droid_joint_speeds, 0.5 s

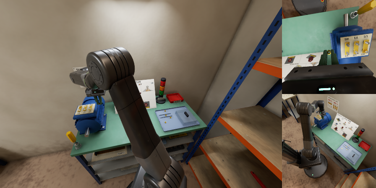R joints -72 38 66 0 76 -140, 301 513 272, 0 0 -100, -53 85 0, 12. Torso joints 482. Base. Camera -89 36 739, 75 31 -59, 38 -93 0

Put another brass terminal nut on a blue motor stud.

[-0.19, 0.35, -0.63, 0.00, 0.28, -0.82, 1.00, 0.000, 0.000, 0.000, 0.000]
